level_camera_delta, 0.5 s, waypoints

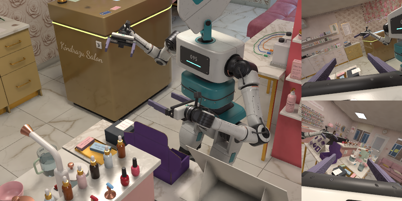R -207 856 1860, -7 7 -100, -97 -24 5, 128. L 17 891 1417, -65 7 75, 75 15 64, 128. Base. Camera 1233, -2 53 84, 100 4 0

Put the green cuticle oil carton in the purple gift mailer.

R500500501500500500500 L500500501500500500500 B500500630
